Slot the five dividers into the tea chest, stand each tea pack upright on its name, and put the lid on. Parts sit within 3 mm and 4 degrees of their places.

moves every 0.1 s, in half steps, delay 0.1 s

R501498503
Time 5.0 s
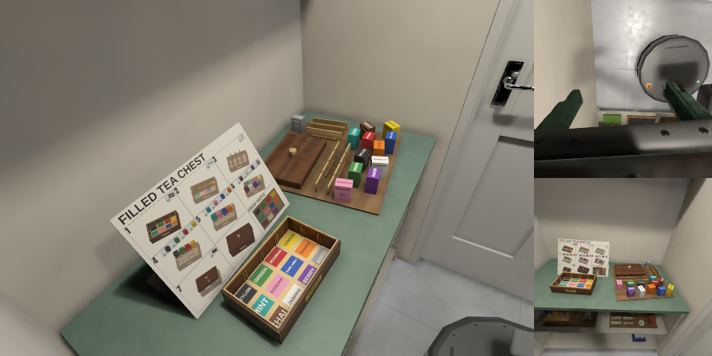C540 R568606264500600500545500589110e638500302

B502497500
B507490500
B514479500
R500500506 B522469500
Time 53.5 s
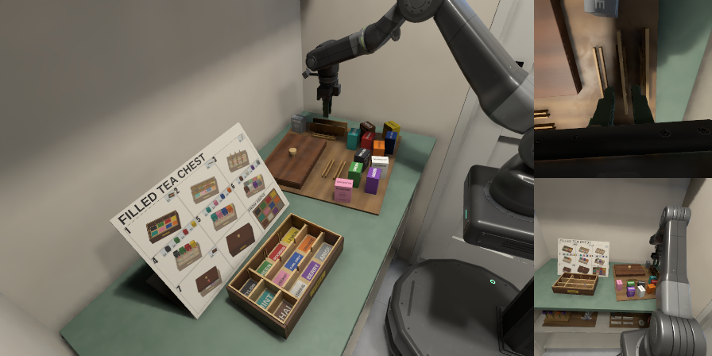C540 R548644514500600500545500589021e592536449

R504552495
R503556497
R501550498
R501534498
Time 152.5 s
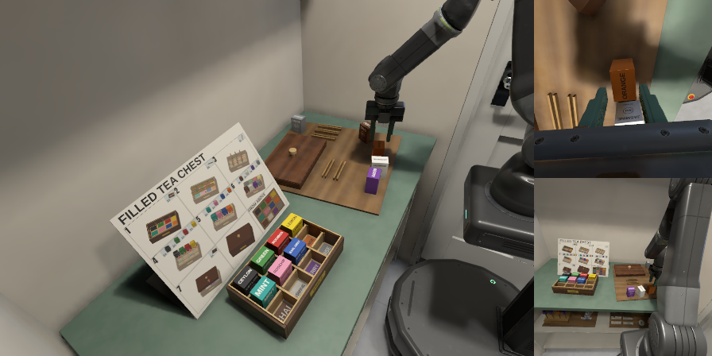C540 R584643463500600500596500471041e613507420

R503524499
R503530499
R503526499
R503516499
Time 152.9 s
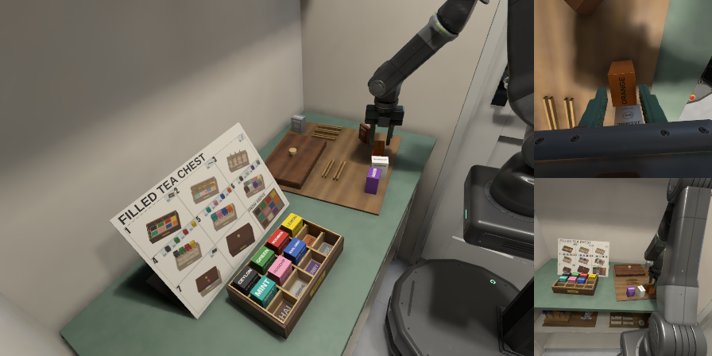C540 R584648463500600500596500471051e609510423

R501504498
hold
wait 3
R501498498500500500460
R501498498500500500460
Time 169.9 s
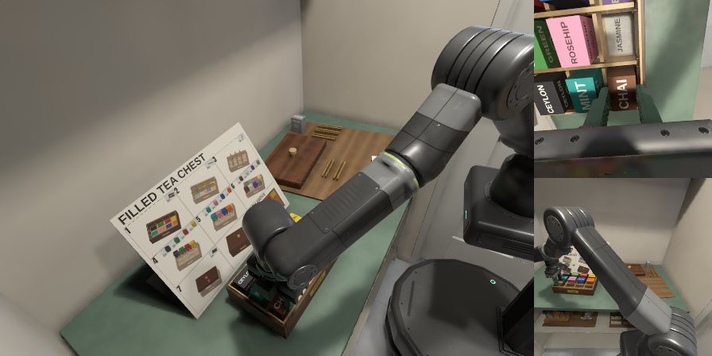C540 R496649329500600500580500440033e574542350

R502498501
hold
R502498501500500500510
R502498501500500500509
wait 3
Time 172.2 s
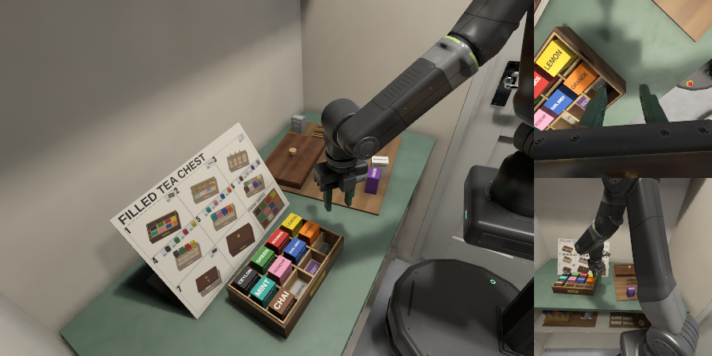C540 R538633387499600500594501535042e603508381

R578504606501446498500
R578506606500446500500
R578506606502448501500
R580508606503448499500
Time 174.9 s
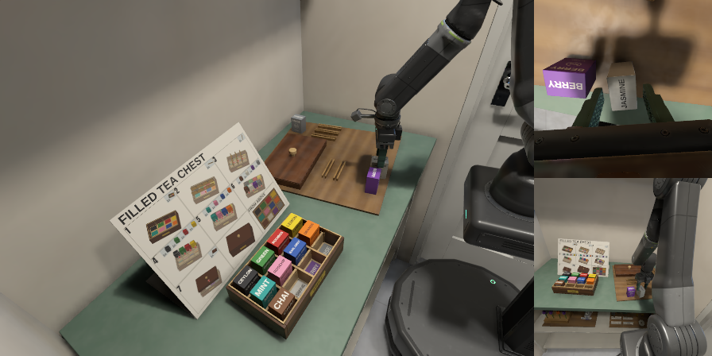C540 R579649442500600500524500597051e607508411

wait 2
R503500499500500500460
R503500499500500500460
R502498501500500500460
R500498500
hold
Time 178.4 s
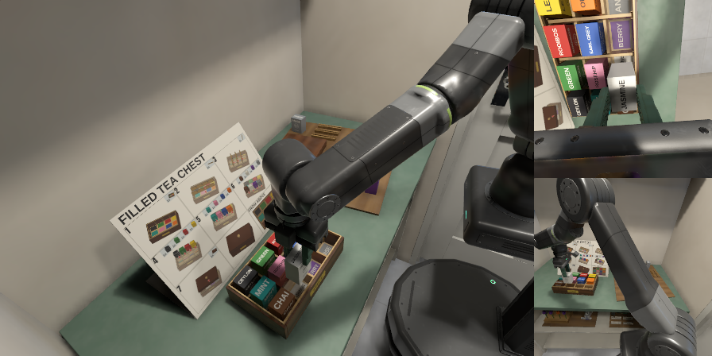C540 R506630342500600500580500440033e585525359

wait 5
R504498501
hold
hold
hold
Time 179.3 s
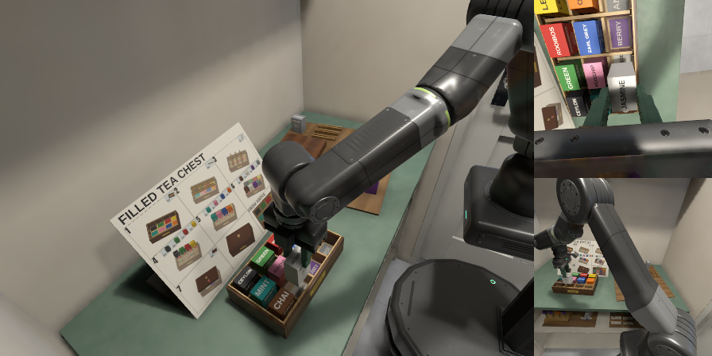C540 R506630342500600500580500440033e585525359

R501514503
R501532503
R502550501
R504558501
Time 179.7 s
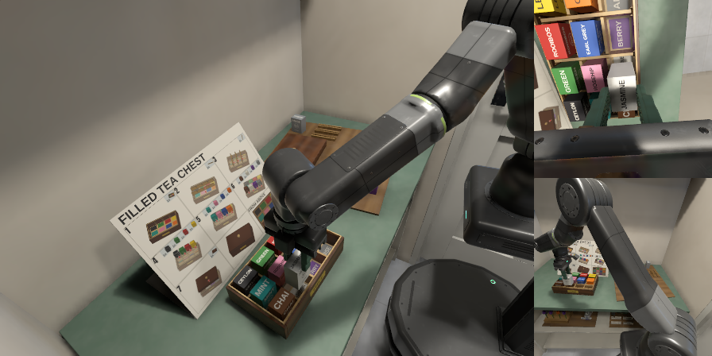C540 R506636342500600500580500440033e583527358

R504558501
R502550501
R502536501
R504524501
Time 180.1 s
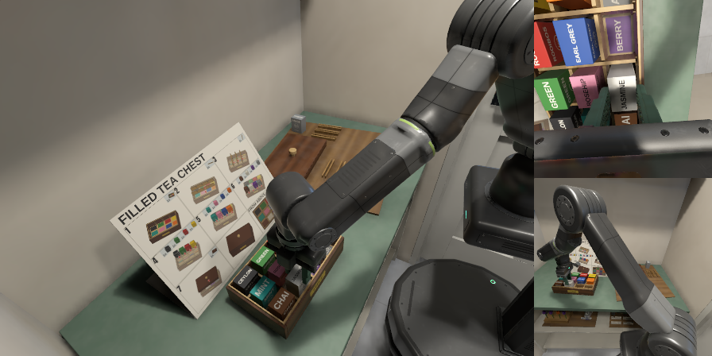C540 R506647342500600500580500440033e579532357

R502510501
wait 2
R502498501500500500510
R502498501500500500508
hold
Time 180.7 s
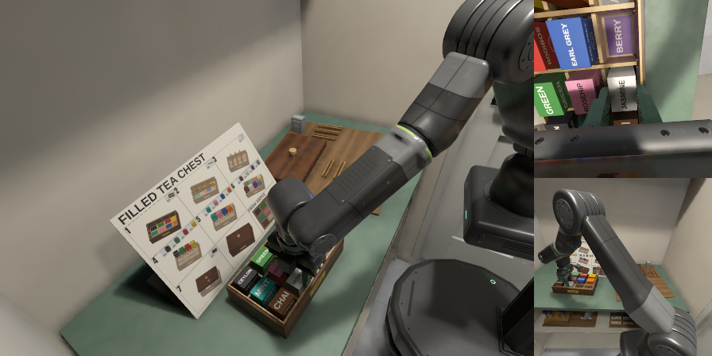C540 R506649342500600500580500440033e578533356

hold
R504496501
R504480501
R507462505
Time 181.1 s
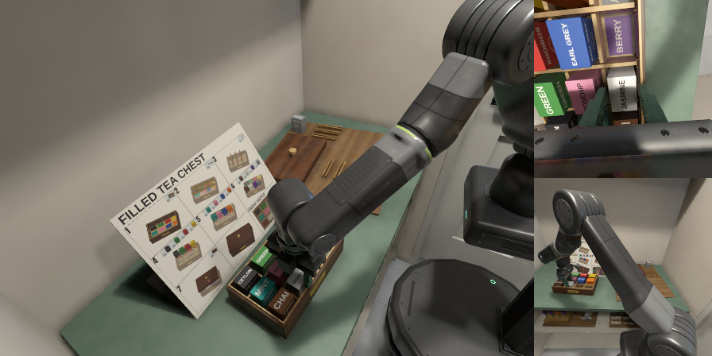C540 R506648342500600500580500440041e579532356

R523446530500498500500
R546440560500496500500
R566450582500494500500
R574466594500494500500
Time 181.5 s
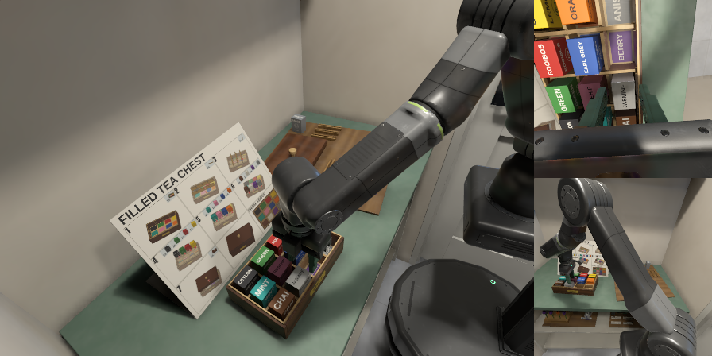C540 R512638351500600500581500442041e587521364

R576480599500492500500
R576486599500492500500
R576492599502492501500
R578496601503494499500
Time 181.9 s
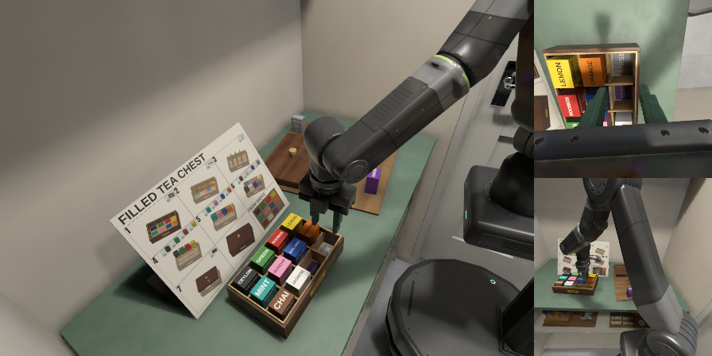C540 R528634371499600499584500446041e598511375

R578498601501494498500
R578500599500492500500
R578504599500492500500
R578508599503494499500
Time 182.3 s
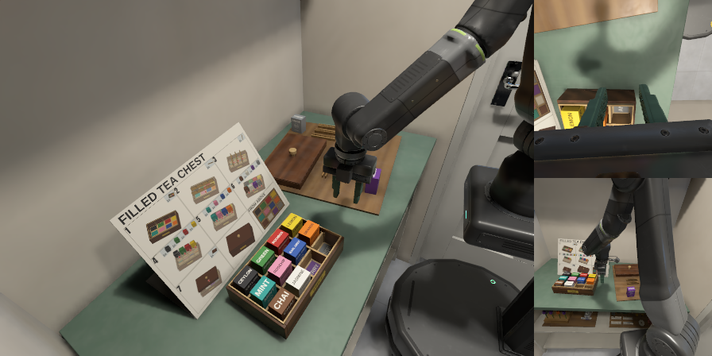C540 R545634393499600499587500451041e607505385

R576512601503494499500
R576514599500492500500
R573520597500492500500
R568526592503494499500
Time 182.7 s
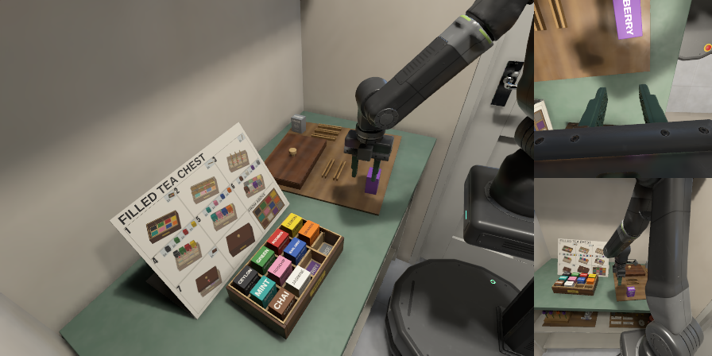C540 R561637414499600499590500456041e612503395

R550528566503496499500
R530526539
R513516518
hold
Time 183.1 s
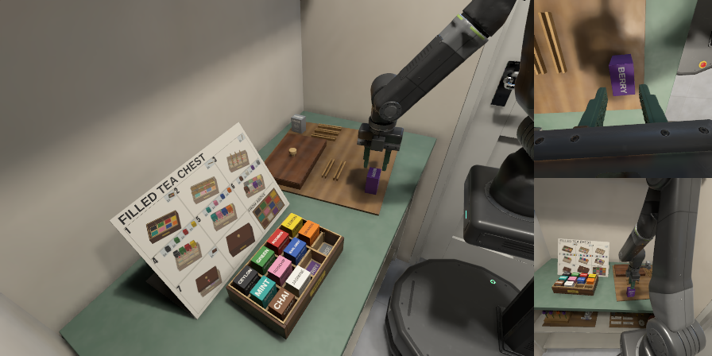C540 R570642426500600500591500458041e610504400

hold
hold
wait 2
R501502498
hold
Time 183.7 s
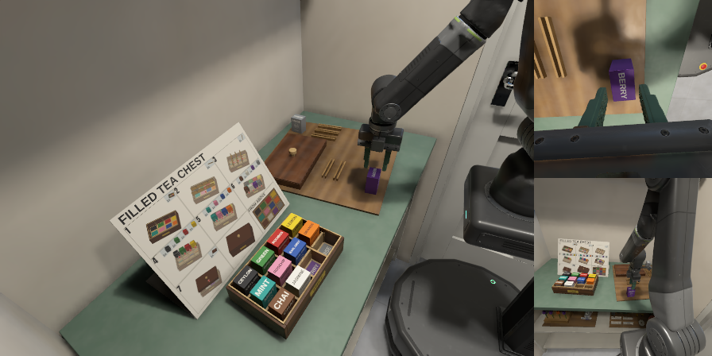C540 R570643426500600500591500458041e610504400

R500500500
hold
hold
R502512501500500500510
R502526501
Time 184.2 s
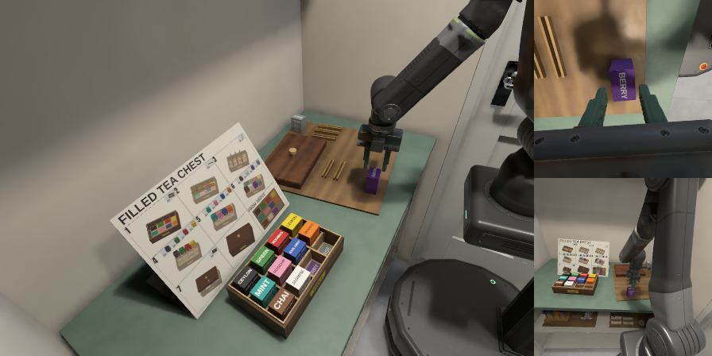C540 R570643426500600500591500458041e609505400

R502530501
R502526501
R502516501
hold
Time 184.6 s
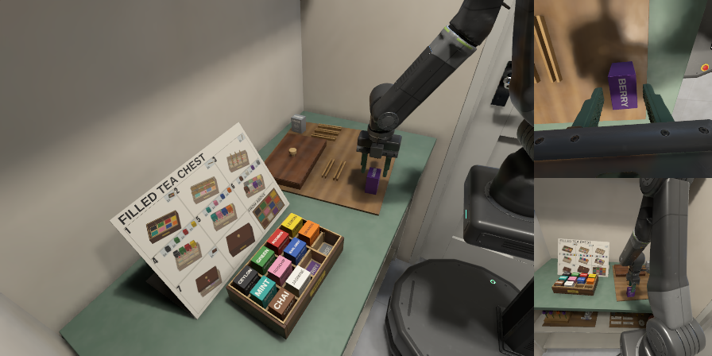C540 R570649427500600500591500458051e603508402

hold
hold
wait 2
R501498498500500500460
R501498498500500500460
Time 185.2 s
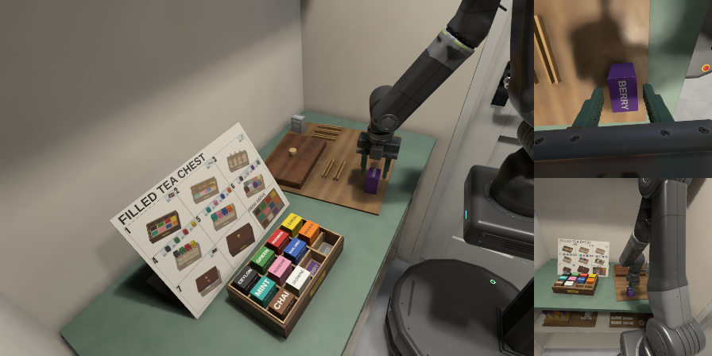C540 R570649427500600500591500458051e603508402

R503498499500500500460
R502500501
R502500501
hold
hold
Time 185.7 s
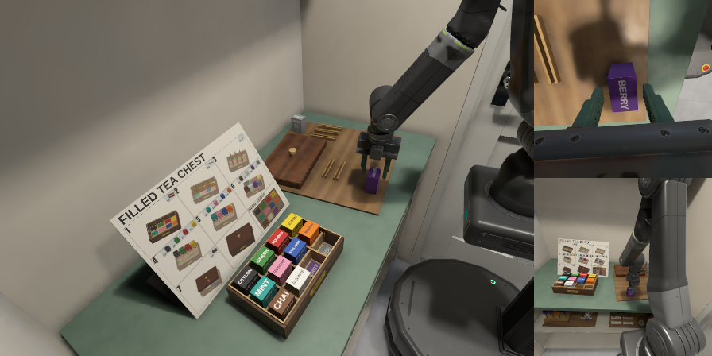C540 R570649427500600500591500458051e603508402

R503498499500500500460
R503500499500500500490
R500500500499500502490
R500490500499500502490
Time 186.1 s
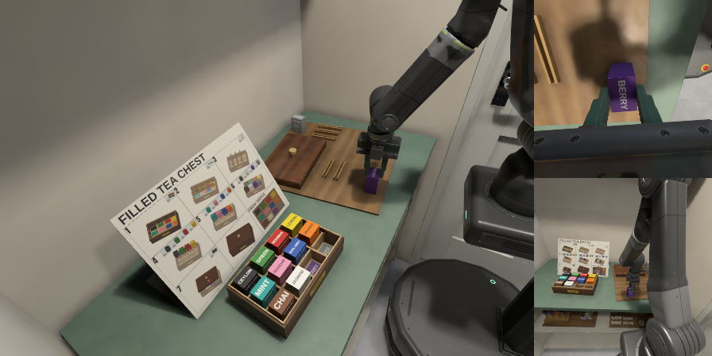C540 R570649426500600500591500458033e603508402

R500474500
R503448499
R503416499
R495402490500490500500
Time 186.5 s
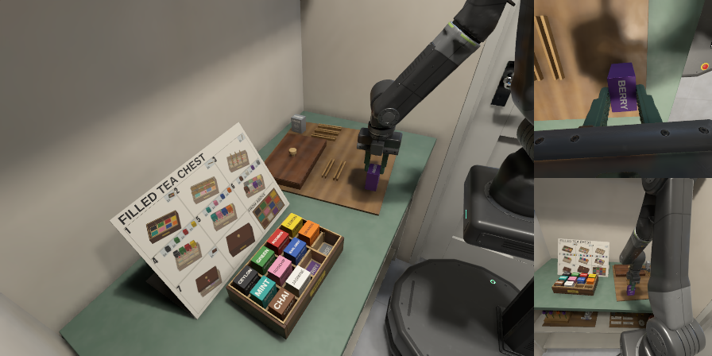C540 R570642426500600500591500458033e614503399

R483406477501472498500
R467428456501448498500
R453452438500426500500
R444470426500414500500
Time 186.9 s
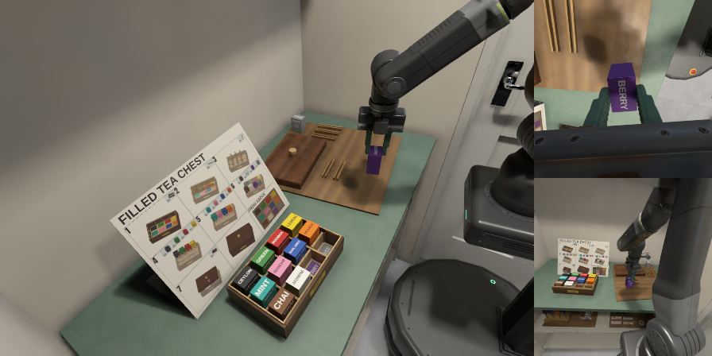C540 R565624420500600501599500484033e624499393

R443482423498412499500
R443490423498410499500
R442494425499410502500
R445496424499410502500
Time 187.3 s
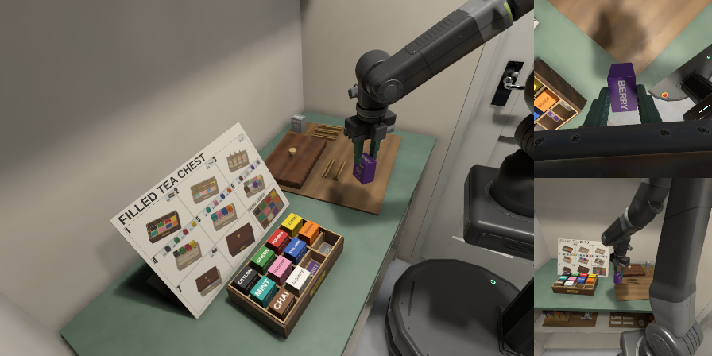C540 R553620404500600500587500549033e619500388

R445498424498412499500
R445500424498412499500
R442504425500410500500
R444506426499410502500
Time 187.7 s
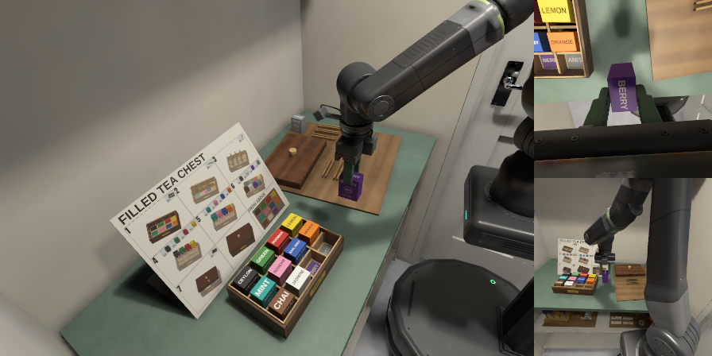C540 R540620387500600500539500592033e611504382

R445508424499410502500
R445508424499410502500
R444512426500410500500
R444518426500412500500
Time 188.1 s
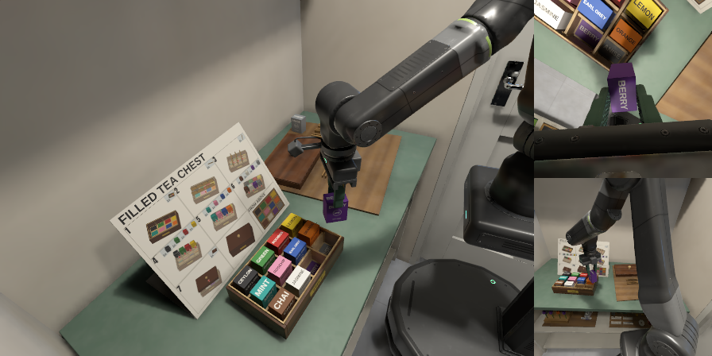C540 R528622371500600500473500596033e601509374

R446524427498414499500
R456526439497428501500
R472526462499450502500
R486520480499472502500
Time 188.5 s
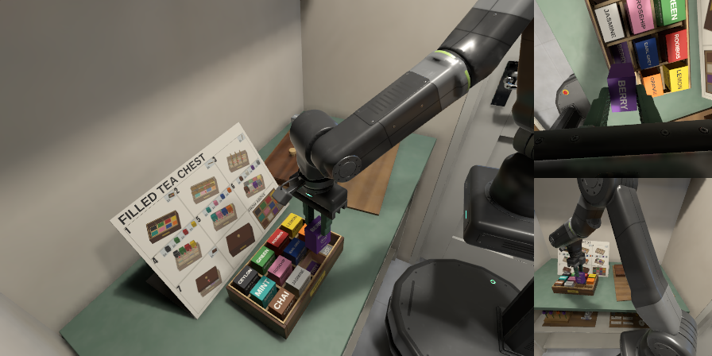C540 R517628357500600500425500566033e592517367

hold
hold
hold
hold
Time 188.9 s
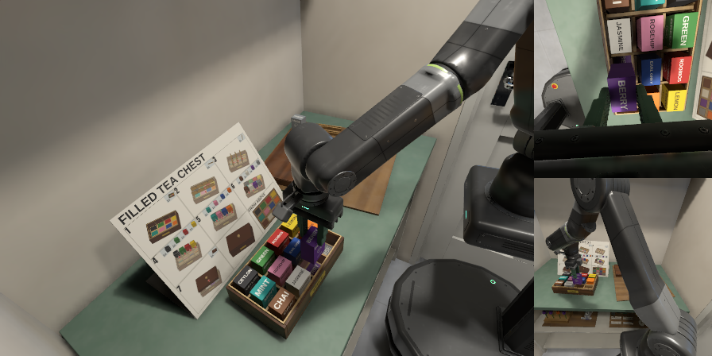C540 R516630355500600500420500560033e591518366

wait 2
R503496503
hold
R504498501
hold
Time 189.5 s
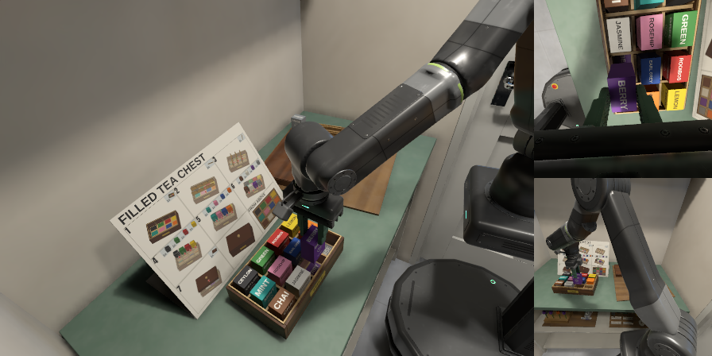C540 R516629355500600500420500560033e591518366

R502502501
R502514501
R502532501
R502550501
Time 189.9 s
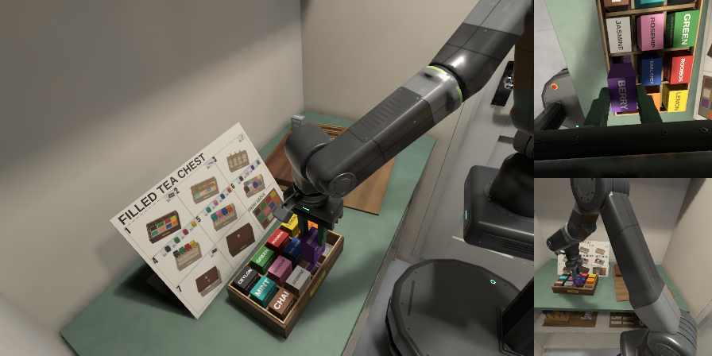C540 R516633355500600500420500560033e590519365

R502560501
R502558501
R504550501
R504536501
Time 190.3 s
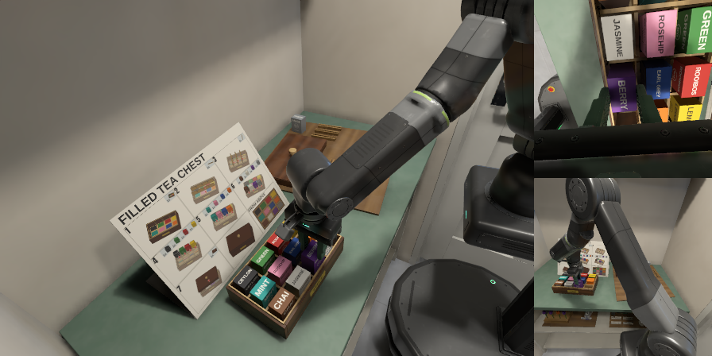C540 R516646355500600500420500560033e584524363

R502522501
R502510501
hold
hold
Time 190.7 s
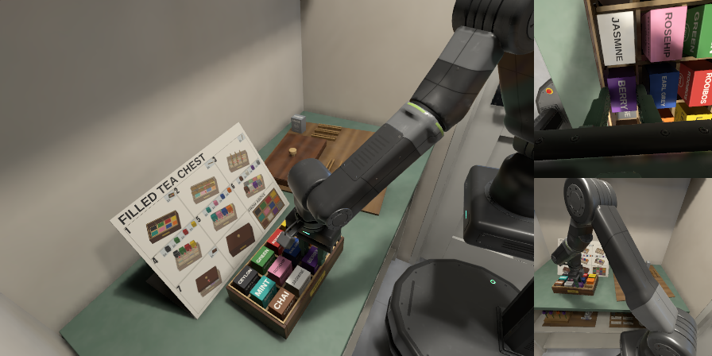C540 R516649355500600500420500560033e583526363

R502498501500500500510
R502498501500498500508
hold
R502498501500500500500
hold
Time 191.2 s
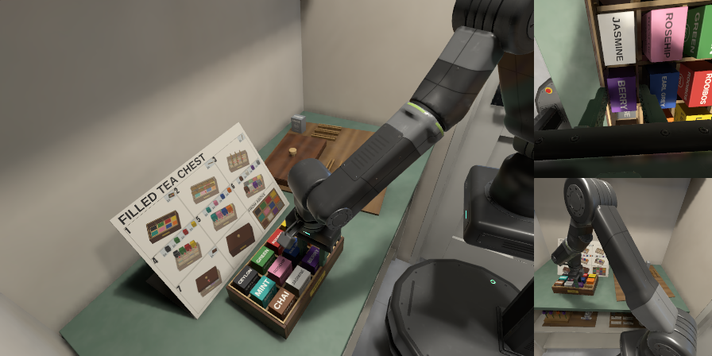C540 R516649355500600500420500560041e582526363

hold
R504494501
R504478501
R504460508500502500500
R503450544500512500500
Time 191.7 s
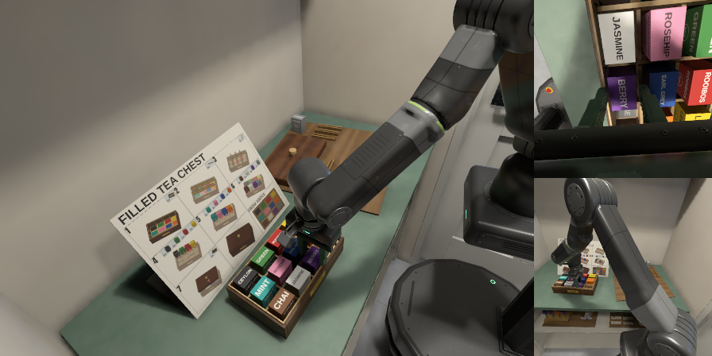C540 R516646355500600500420500560041e584524364

R503448584500524500500
R505458613500530500500
R506472626500534500500
R507480631500536500500
